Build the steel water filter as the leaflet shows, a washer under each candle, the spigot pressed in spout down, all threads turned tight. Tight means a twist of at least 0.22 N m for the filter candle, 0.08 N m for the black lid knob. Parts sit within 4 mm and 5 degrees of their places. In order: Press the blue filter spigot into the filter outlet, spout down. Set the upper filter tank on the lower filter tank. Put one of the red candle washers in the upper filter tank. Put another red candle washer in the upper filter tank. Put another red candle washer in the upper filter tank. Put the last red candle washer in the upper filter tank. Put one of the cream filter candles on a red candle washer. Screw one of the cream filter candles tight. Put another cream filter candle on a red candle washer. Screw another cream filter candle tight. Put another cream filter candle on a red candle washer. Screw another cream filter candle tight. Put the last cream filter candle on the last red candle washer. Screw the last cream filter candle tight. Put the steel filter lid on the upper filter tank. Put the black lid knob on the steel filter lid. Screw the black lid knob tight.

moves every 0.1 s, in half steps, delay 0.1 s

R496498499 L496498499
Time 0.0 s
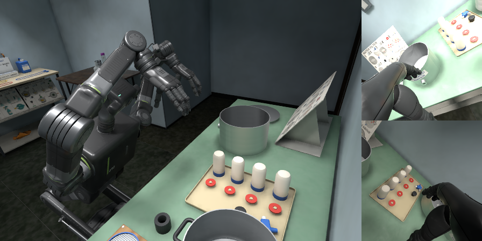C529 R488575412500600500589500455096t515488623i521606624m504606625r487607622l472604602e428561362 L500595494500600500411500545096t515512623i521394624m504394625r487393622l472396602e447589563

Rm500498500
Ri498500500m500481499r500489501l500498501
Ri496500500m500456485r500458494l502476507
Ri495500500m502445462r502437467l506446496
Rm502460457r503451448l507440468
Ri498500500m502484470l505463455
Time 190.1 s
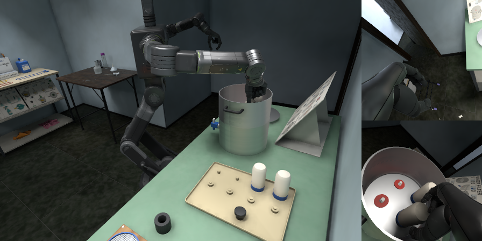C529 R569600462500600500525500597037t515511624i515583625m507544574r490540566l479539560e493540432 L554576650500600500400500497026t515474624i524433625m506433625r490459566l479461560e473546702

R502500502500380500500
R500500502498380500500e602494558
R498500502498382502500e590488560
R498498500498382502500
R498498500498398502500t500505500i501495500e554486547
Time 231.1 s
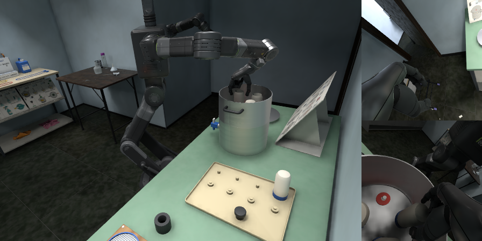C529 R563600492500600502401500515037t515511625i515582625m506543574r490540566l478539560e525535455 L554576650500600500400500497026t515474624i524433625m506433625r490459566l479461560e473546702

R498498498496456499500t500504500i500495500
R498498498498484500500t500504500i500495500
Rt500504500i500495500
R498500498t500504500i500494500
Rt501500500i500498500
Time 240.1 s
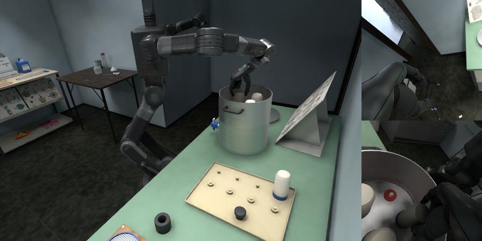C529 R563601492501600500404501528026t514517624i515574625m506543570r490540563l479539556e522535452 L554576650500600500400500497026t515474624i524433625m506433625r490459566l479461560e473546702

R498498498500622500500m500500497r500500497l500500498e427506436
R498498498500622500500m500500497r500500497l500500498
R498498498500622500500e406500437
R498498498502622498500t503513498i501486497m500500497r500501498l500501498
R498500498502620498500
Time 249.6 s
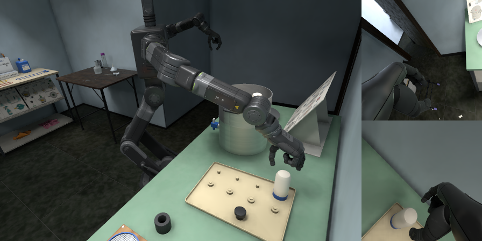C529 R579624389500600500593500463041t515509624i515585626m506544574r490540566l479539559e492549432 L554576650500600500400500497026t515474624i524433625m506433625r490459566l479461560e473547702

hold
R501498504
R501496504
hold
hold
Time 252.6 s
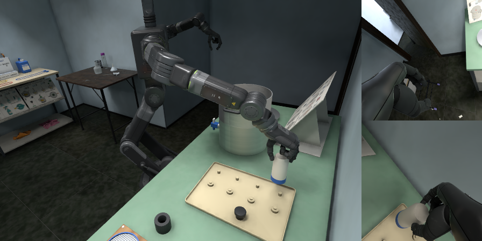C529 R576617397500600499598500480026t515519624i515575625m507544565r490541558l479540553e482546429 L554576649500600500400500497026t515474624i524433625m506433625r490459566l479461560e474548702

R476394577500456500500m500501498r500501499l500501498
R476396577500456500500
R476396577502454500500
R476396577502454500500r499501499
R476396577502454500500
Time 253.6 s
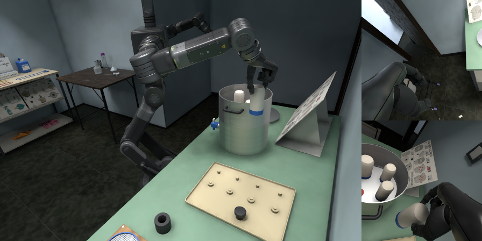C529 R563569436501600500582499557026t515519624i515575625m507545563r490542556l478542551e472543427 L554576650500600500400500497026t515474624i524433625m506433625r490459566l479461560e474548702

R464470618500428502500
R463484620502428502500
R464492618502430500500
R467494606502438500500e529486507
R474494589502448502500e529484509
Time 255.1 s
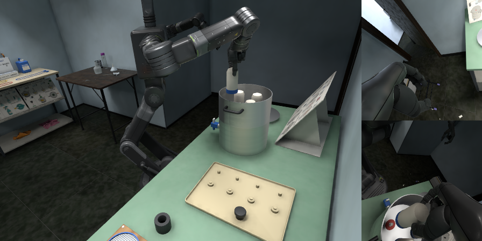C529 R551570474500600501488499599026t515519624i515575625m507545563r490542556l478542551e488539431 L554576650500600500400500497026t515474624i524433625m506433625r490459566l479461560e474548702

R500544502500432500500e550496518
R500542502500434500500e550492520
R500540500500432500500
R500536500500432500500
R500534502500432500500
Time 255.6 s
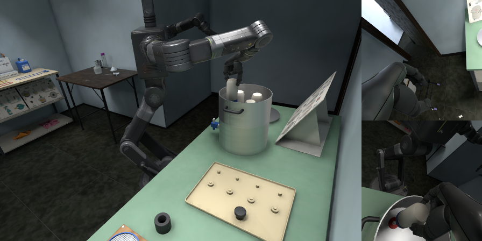C529 R551581474500600501435499576026t515519624i515575625m507545563r490542556l478542551e500539435 L554576650500600500400500497026t515474624i524433625m506433625r490459566l479461560e474548702

R500532502500432500500
R500530500498432500500
R500530500498432500500e535496522
R500530502500434500500e531486521
R498526502500438500500e524478518
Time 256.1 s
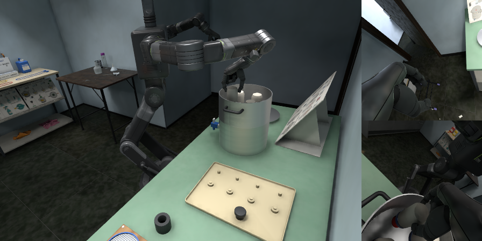C529 R551590474499600500404499527026t515519624i515575625m507545563r490542556l478542551e509539441 L554576650500600500400500497026t515474624i524433625m506433625r490459566l479461560e474548702

R498524500500446500500e516486513
R498522500500466500500e511498508
R498524500500484500500e509506505
R500526500e504504503
R500522500e506508503
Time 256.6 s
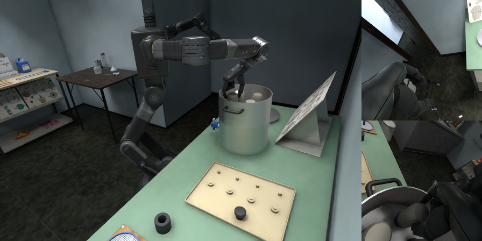C529 R551597474499600500400499495026t515519624i515575625m507545563r490542556l478542551e512538443 L554576650500600500400500497026t515474624i524433625m506433625r490459566l479461560e474548702

R500514500e500502500
R498504500e500500500
hold
hold
hold
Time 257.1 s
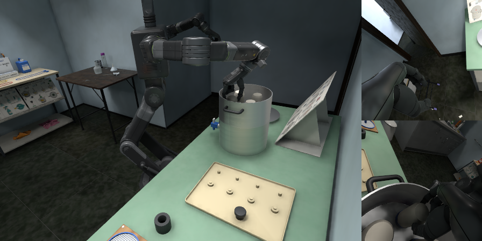C529 R551599474499600500400499495026t514519624i515575625m507545563r490542556l478542551e512538443 L554576650500600500400500497026t515474624i524433625m506433625r490459566l479461560e474548702

R500500498500546500500t502517497i502480496r500501499
R500500498500592500500t502516497i502482496
R498500498500618500500t502515497i502483497
R498500498500620500500t502514498e431508461
R498500498500620500500i501484497
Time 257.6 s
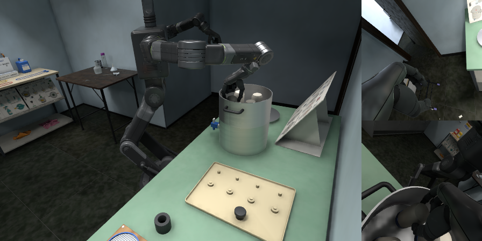C529 R551599474500600500415500552026t514519624i515575625m507545563r490543556l478542551e503541437 L554576650500600500400500497026t515474624i524433625m506433625r490459566l479461560e474548702

R498500498500622500500
R498500498502622498500t503514498
R496500497502622498500i502485498
R496500499500622498500t502513498
R496500499500620500500
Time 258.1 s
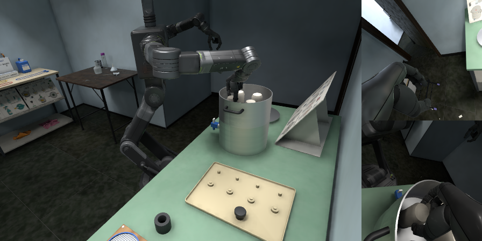C529 R551599474500600500503500600026t514519624i514576626m507545563r490543556l478542551e478544428 L554576650500600500400500497026t515474624i524433625m506433625r490459566l479461560e474547702

R498500502502610498500
R498500502502604498500e421514498
R498500502500596498500 Le500494502
R498500502500592500500e457510502
R498502502500588500500
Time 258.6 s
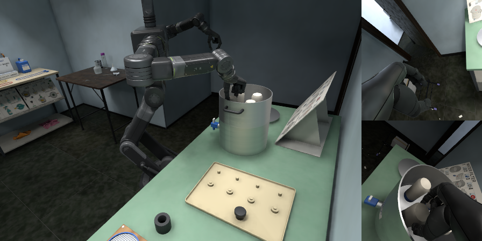C529 R551599474500600500581500559026t514519624i515576626m507545563r490543556l478542551e461546427 L554576650500600500400500497026t515474624i524433625m506433625r490459566l479461560e474547702

R497502504500588500500
R497500504498588500500
R499500504498590500500
R499500504498596500500
R499500504500602500500e594486506
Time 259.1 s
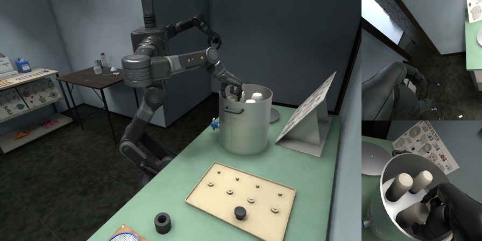C529 R551599474500600500599500487026t514519624i515576626m507545563r490543556l478542551e467546427 L554576650500600500400500497026t515474624i524433625m506433625r490459566l479461560e474547702

R499500504500610500500e621478515 Le498492502
R501500504498616502500
R502500502498620502500e644478540 Le500500502
R502500502498622502500
R502500502498622502500t504512498e609480553
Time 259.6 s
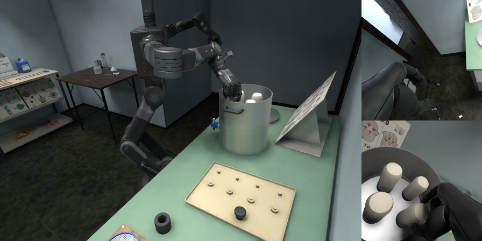C529 R551599474501600501545500411026t514519624i515576626m507545563r490543556l478542551e497541434 L554576650500600500400500497026t515474624i524433625m506433625r490459566l479461560e473546702

R502502502497620504500t503511498i501487497e597464555
R502500502498588502500t501505499i500494499e561462540 Le502502498
R502500502498544502500t499500500i500500501
Rt499499500i500501500
Rt501498500i501501500
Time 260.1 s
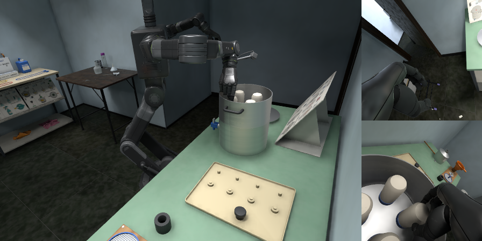C529 R551599474500600499476499403028t513518624i514578626m507545563r490543556l478542551e510536441 L554576650500600500400500497026t515474624i524433625m506433625r490459566l479461560e474547702

Rt501497500i501501499
Rt500496500i500503500
Rt500494500i500506500m500499505r500498504l500499504
Ri500504500m500499506r500499503l500499503
Rt501497500m500500506r500498506l501498505
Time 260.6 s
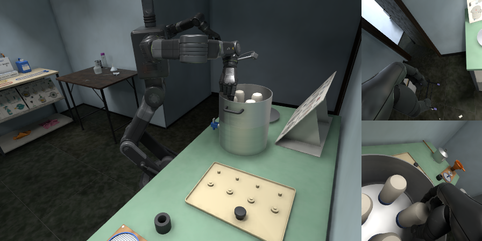C529 R551600475500600499476499403036t514513624i515583626m507544565r490542558l478541553e510536441 L554576650500600500400500497026t515474624i524433625m506433625r490459566l479461560e474547702

Ri500499500m500500506r500499504l500500503
R498498498500468500500m500499505l500500503e485484492
R498498498502422500500r500500502l500500503e455480475
R496498497502392500500m500500502r500500502l500500502
R494500499500382500500r500500502l501500501
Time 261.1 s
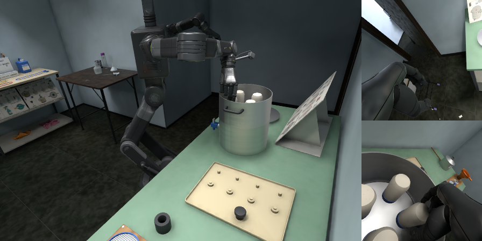C529 R551600474499600500509500400037t515511624i515583626m507543573r490540563l478540558e502534437 L555576650500600500400500497026t515474624i524433625m506433625r490459566l479461560e474547702

R496498497500382498500r500500502l501500501
R496498497500380498500r500500502
R498498498500384498500l500499501
R500498498500390498500
R502498498500398498500
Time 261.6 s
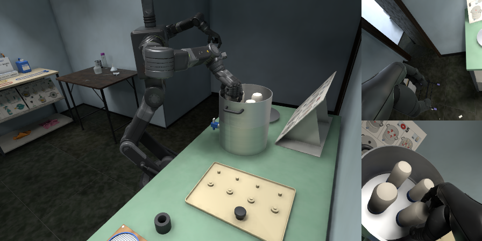C529 R550600474499600500589500455037t515511624i515583626m507544574r490540566l479539559e472545427 L554576650500600500400500497026t515474624i524433625m506433625r490459566l479461560e474547702

R503498496502404498500
R501500496502410498500
R501500496502412498500t499497500
R501498496502412498500
R503498496502412498500t499496500
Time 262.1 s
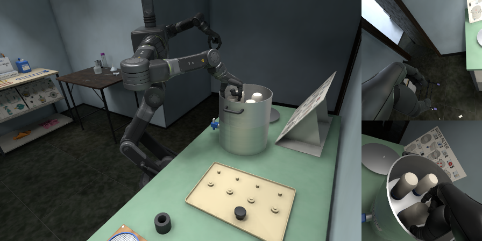C529 R551600474500600499594500534035t516513624i515583626m507544574r490540566l478539560e460549427 L554576650500600500400500497026t515474624i524433625m506433625r490459566l479461560e474547702

R502498498502410500500
R502498498502406500500t499496500
R504498501502400500500t499500500
R504498503500390500500t500501500
R504498503500384500500e605460514 Le500500502
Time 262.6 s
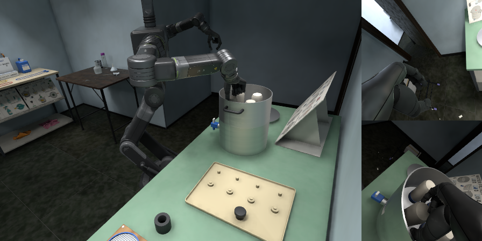C529 R551600473500600500540500592039t514509624i515583626m507544574r490540566l478539560e473545428 L554576650500600500400500497026t515474624i524433625m506433625r490459566l479461560e474547702

R504498503500380500500
R504498501500380500500
R500500502500380502500e605476538
R500500502500380502500
R498498502498380500500e588478546
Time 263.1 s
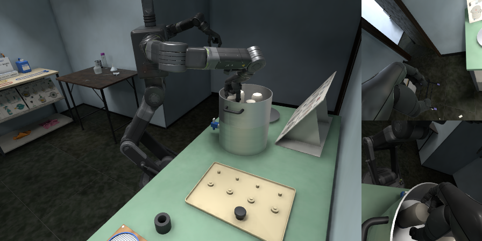C529 R551599474500600501442499581038t515510624i515583626m507544574r490540566l478539560e500537435 L554576650500600500400500497026t515474624i524433625m506433625r490459566l479461560e474547702

R498500502498380500500
R498498500498380500500e559482539
R498498500498400502500t500505500i500496500
R500498498498440502500
R498500498498474500500i500496500
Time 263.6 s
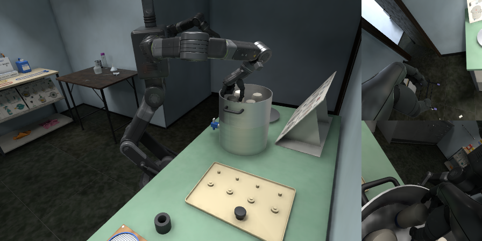C529 R551599474499600501400499501035t515512624i515581626m507544574r490540566l478539560e512534443 L554576650500600500400500497026t515474624i524433625m506433625r490459566l479461560e474548702

Rt500504500i500495500
R498500500498498500500t500504500i500495500
R500498500i500494500
Rt500501500i500497500
R500498500500508500500t501506499i501492498m500500498r500500498l501500499
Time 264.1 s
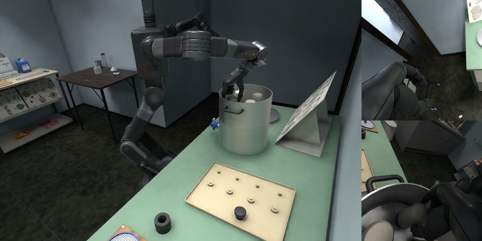C529 R551600474499600500400499495029t515516624i515576626m507544574r490540566l478539560e513534444 L554576650500600500400500497026t515474624i524433625m506433625r490459566l479461560e474548702

R500500500500546500500t501511498i501487497m500500497r500500497l501500497
R500500500500588498500t501513498i501486497m500500497r500500497e467504477
R500498498500614498500t501513498m500500497r500500497l501500497
R500498498500620500500m500500497r500500497
R498498498502622500500i502486498m500500497r500500497l501501498
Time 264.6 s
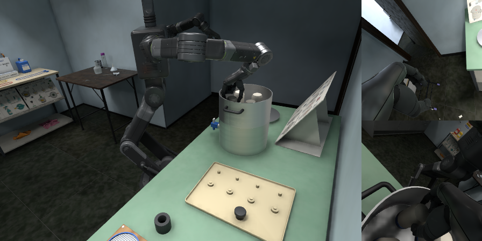C529 R551600474500600500415500552027t515517624i515575625m507544570r490540562l479539556e504536438 L554576650500600500400500497026t515474624i524433625m506433625r490459566l479461560e474548702

R498498498502622498500m500500497r500500497l500500498e404520455
R498498498500620498500
R498498498500622500500m500500497r500501497l500500498
R498498498500622500500
R498500498500620498500m500500497l500501498
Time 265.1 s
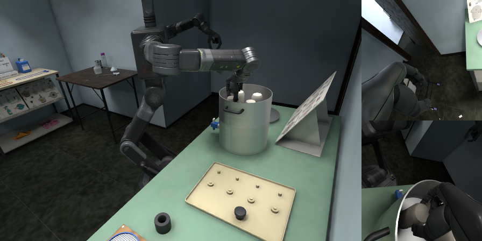C529 R551600474499600500502500600027t514518624i515575626m507544566r490540558l479539553e479543428 L554576650500600500400500497026t515474624i524433625m506433625r490459566l479461560e474548702

R498500500500612498500
R498498500500602498500t503512498m500501498r500501499l500501499
R498498500500596498500e437526502
R498498500498590500500
R496500499498586500500r499501499l500501499
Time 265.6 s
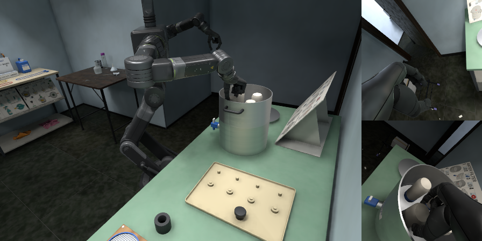C529 R551600474500600501581499559027t514518624i515575626m507545563r490542557l478541551e461549427 L554576650500600500400500497026t515474624i524433625m506433625r490459566l479461560e474548702

R496500501498586500500
R496500501498588500500
R498498502498592500500
R498498502498596500500
R498498502498602502500
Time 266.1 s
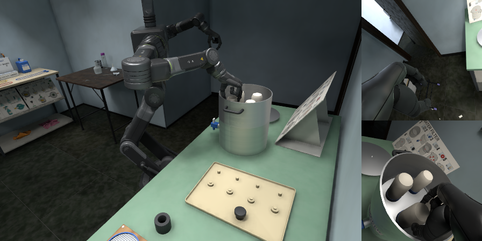C529 R551600474501600501599500486027t515519624i515576626m507545563r490542556l478542551e466547427 L554576650500600500400500497026t515474624i524433625m506433625r490459566l479461560e474548702

R500498502498608502500e623458517
R500500502498614502500
R500498502498620502500e647450547
R500498502498622502500
R500498502497622504500
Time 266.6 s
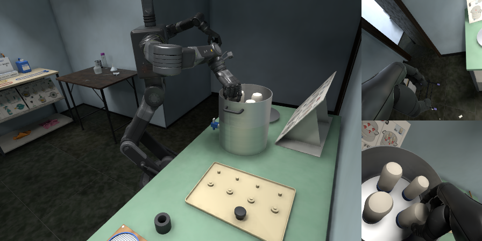C529 R551600474501600501545500411027t515518624i515575626m507545563r490542556l478542551e497537434 L554576650500600500400500497026t515474624i524433625m506433625r490459566l479461560e474547702

R500498502497620504500t501510499i501487498r500501500e591476552
R500498502497588504500t500505499i500494499
R500498502498544502500t500499500i500501500r500499500
Rr500499500e509490507
R498498500t500498500i500501500
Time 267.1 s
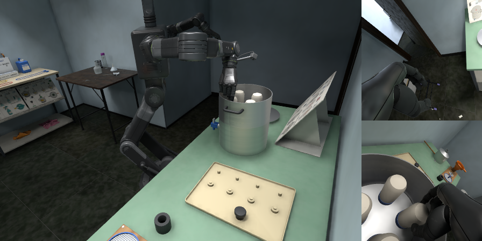C529 R551600474500600499475499403029t515517624i515577626m507545563r490542556l478542550e510534442 L554576650500600500400500497026t515474624i524433625m506433625r490459566l479461560e474548702

Rt500498500i500501500
Rt500496500i500503500
Rt500495500i500506500m500499505r500498503l501498502
Ri500505500m500499506r500499506l501498505
Ri500502500m500500506r500499505l500499504
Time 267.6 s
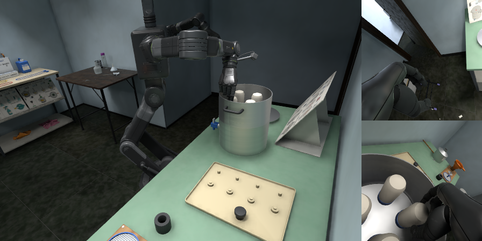C529 R551600474500600499476499403036t515512624i515582626m507544565r490541558l478540552e510533442 L554576650500600500400500497026t515474624i524433625m506433625r490459566l479461560e474548702

R500498498500498500500m500500506l500499505
R500498498500468500500m500500505r500500502
R498500498500424500500m500500504r500500502l501500504
R498500498500392500500r500500502l501500502
R498498500500382498500r500500502e405518449
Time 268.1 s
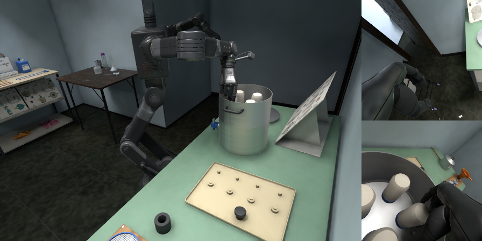C529 R551600474499600499508499400038t515511624i515583626m507544574r490540563l479539559e502534437 L554576650500600500400500497026t515474624i524433625m506433625r490459566l479461560e474548702

R498498500500380498500r500500502l500500501
R498498500500380500500r500500502
R498500498500384500500
R500498498502392498500
R502498500502398498500
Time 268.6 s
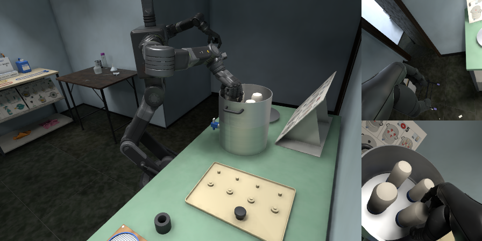C529 R550600474499600499589500454038t515511624i515583626m507544574r490540566l479539560e472544427 L554576650500600500400500497026t515474624i524433625m506433625r490459566l479461560e473547702

R502498500502404498500
R502498498502410498500
R501500496502412498500
R500498498502412498500t500497501
R502498498502410498500
